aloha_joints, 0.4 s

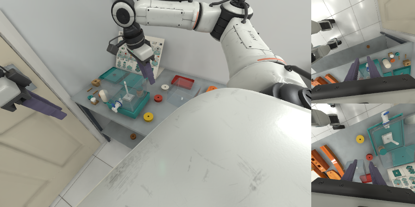R joints 109 59 -99 104 93 -107 148, 431 -363 257, -6 -25 -97, 97 -25 1, 46. L joints 83 10 -63 72 83 -99 -29, 525 -13 260, 0 -26 -97, 100 3 0, 30. Torso joints 383. Base. Head -49 49. Camera 121 -59 569, 44 -50 -75, -75 -66 0
[1.456, 0.179, -1.096, 1.259, 1.447, -1.734, -0.500, 0.23, 1.897, 1.021, -1.736, 1.810, 1.619, -1.862, 2.581, 0.36, 0.383, 0.000, 0.000, 0.000, -0.850, 0.848]

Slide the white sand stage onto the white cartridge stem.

[1.456, 0.179, -1.096, 1.258, 1.447, -1.734, -0.500, 0.23, 1.817, 1.110, -1.755, 1.636, 1.520, -1.780, 2.414, 0.40, 0.383, 0.000, 0.000, 0.000, -0.850, 0.848]
